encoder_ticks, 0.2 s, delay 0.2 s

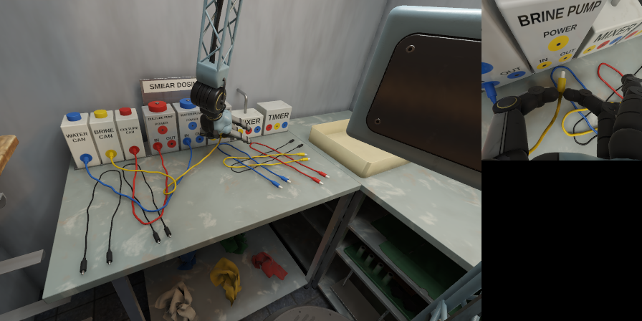R joints 4 72 6 99 63 -37 61, 762 -124 885, 37 -48 -80, -67 -73 13, 7, tips 0 -17 159, 30 112 167, 0 13 160, -30 112 167. Torso joints 804. Camera 119 391 1332, 59 -58 -56, -67 -74 7
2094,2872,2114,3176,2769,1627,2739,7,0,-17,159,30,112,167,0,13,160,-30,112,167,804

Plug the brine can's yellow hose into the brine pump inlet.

2154,2897,2120,3203,2419,1634,2787,0,0,-4,151,30,110,168,0,-6,148,-30,110,168,804
